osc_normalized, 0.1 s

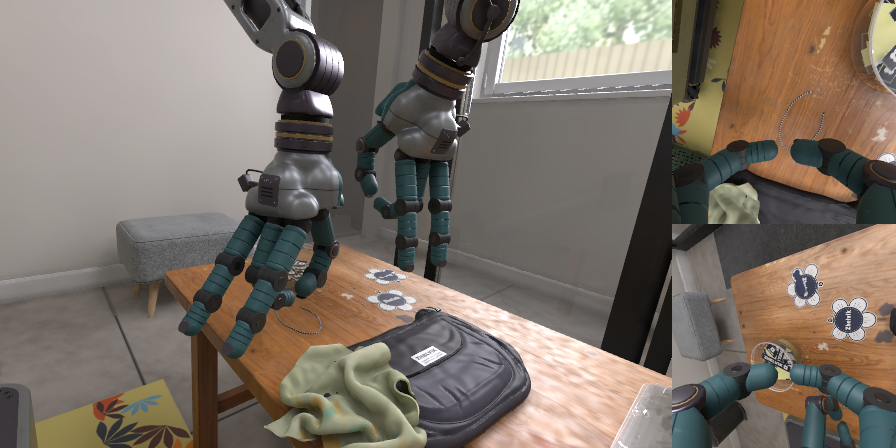R 856 -61 195, 8 52 -85, -14 -84 -53, 14, tips 0 -23 208, 37 164 206, 0 20 210, -37 164 206. L 659 -97 50, 0 1 -100, 95 33 0, 15, tips 0 23 208, 37 -163 208, 0 -20 211, -37 -161 210. Camera 364 -522 299, 64 73 -23, 76 -64 8

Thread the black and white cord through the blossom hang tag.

[0.000, 0.000, 0.000, 0.000, 0.000, 0.000, 0.86, 0.000, 0.000, 0.000, 0.000, 0.000, 0.000, 0.000, 0.000, 0.000, 0.000, 0.000, 0.000, -0.008, -0.019, -0.059, -0.008, -0.005, -0.014, 0.86, 0.000, 0.000, 0.000, 0.000, 0.000, 0.000, 0.000, 0.000, 0.000, 0.000, 0.000, 0.000]
